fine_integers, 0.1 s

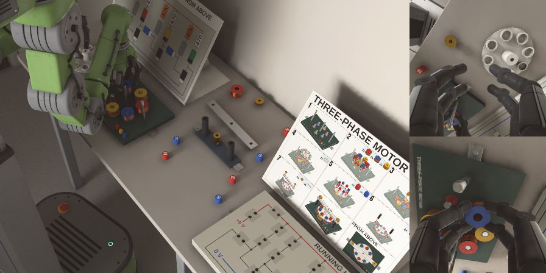R 390 -54 837, 0 0 -100, 100 1 0, 17, tips 19 -16 146, 18 17 145, -18 16 146, -18 -16 146. L 374 135 890, 0 0 -100, 89 46 0, 32, tips 19 24 146, 18 -24 146, -18 -25 146, -18 25 147. Base. Camera -427 -1011 2005, 52 40 -75, 62 -79 0
38994,-5447,83716,22051,22330,-39,1667,1898,-1571,14562,1842,1696,14531,-1842,1601,14569,-1842,-1601,14569,37445,13489,88982,16368,26779,-23,3249,1870,2436,14641,1842,-2413,14612,-1842,-2463,14625,-1842,2451,14666,0,0,0

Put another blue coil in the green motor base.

38944,-5413,82361,22060,22331,-24,170,1815,-408,14072,1942,-104,13831,-1742,-293,13768,-1642,199,13869,37446,13487,88983,16375,26791,-11,3269,1861,2385,14639,1842,-2440,14620,-1842,-2471,14620,-1842,2476,14672,16,-5,-1
